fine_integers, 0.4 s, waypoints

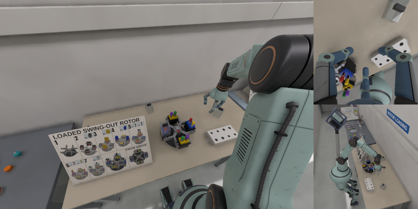R 397 -278 176, 0 1 -100, -93 -36 -1, 67, tips 0 -42 147, 36 21 146, -36 20 147. Base. Camera 51 189 683, 66 -19 -73, -27 -96 0
39662,-27844,17582,-25863,17644,52,6742,0,-4198,14677,3633,2088,14626,-3583,2042,14654,0,0,0

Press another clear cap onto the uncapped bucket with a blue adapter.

41699,-40938,14009,-23322,21044,-24,6792,0,-4218,14680,3583,2106,14617,-3612,2048,14656,0,12,0
